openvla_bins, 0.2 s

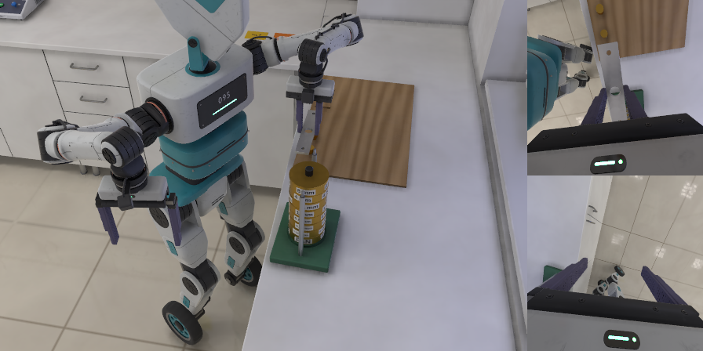R -256 136 1205, 3 74 68, -100 -2 6, 128. L 133 -139 1642, 2 73 68, 97 15 -19, 39. Base. Camera 1265, -3 -73 -68

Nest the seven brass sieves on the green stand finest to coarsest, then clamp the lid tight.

128 128 128 128 128 128 255 107 127 89 128 128 128 56 128 128 128
